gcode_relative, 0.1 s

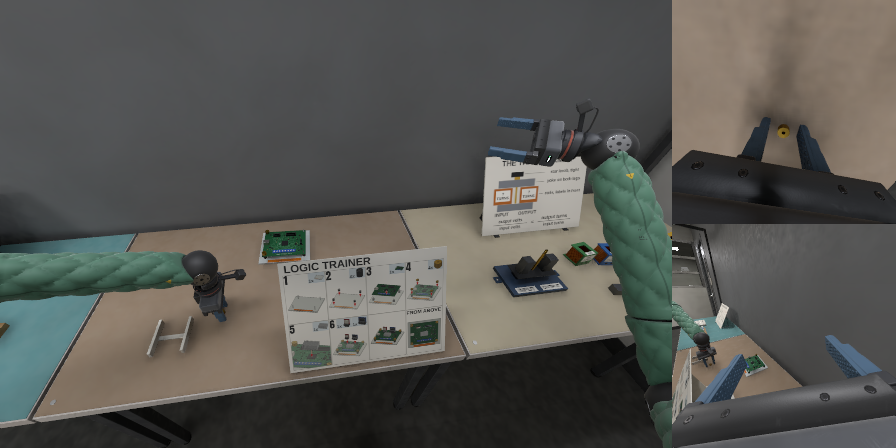R 793 -368 477, 46 89 -7, 87 -43 23, 110. L 563 364 14, 0 0 -100, -97 -26 0, 38. Base. Camera 145 4 765, 74 3 -67, 4 -100 0

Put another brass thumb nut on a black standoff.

T2 G91 G1 X0.0 Y0.0 Z0.0 A0.0 B0.0 C0.0 S0.0
